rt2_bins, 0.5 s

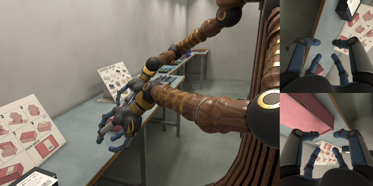R 647 -96 946, 55 21 -81, 13 93 33, 71, tips 0 -45 179, 45 0 179, 0 45 179, -46 0 179. L 686 221 939, 68 -8 -73, 48 80 36, 61, tips 0 40 179, 40 0 178, 0 -40 178, -40 0 178. Base. Camera 499 933 1362, 6 -95 -31, -100 -5 -4

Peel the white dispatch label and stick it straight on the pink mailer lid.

0 128 128 128 128 128 128 162 128 128 128 128 128 128 128 128 128 128 128 128 142 160 126 178 116 76 183 128 128 128 128 127 129 128 128 128 128 127 129 128 128 128
